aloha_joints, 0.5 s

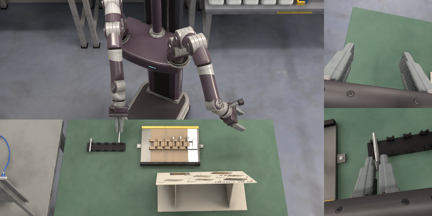R joints -31 6 82 40 -38 7 -139, 560 89 78, 66 30 -69, 43 -90 0, 11. L joints 45 28 14 90 122 -49 110, 301 632 161, -29 61 -74, 91 42 -1, 77. Torso joints 673. Base. Camera 1252 697 1775, -46 -24 -86, -43 90 -2
[0.790, 0.489, 0.239, 1.568, 2.137, -0.847, 1.912, 0.82, -0.533, 0.102, 1.436, 0.704, -0.655, 0.115, -2.428, 0.12, 0.673, 0.000, 0.000, 0.000]

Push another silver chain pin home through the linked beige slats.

[0.789, 0.490, 0.241, 1.568, 2.135, -0.845, 1.916, 0.82, -0.815, 0.103, 1.494, 0.606, -1.007, 0.309, -1.894, 0.00, 0.674, 0.000, 0.000, 0.000]
